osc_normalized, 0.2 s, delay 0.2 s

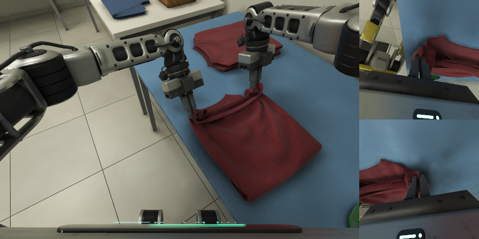R 534 -265 854, -35 -21 -91, 51 -86 0, 6. L 406 -39 854, -56 -32 -77, 50 -86 0, 5. Base. Head 0 56. Camera 111 0 1262, 56 0 -83, 0 -100 0

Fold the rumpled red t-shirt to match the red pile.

[-0.016, 0.028, -0.012, 0.000, 0.000, 0.000, 0.88, 0.015, -0.010, -0.025, 0.000, -0.007, 0.000, 0.88, 0.000, 0.000, 0.000, 0.000, 0.000]
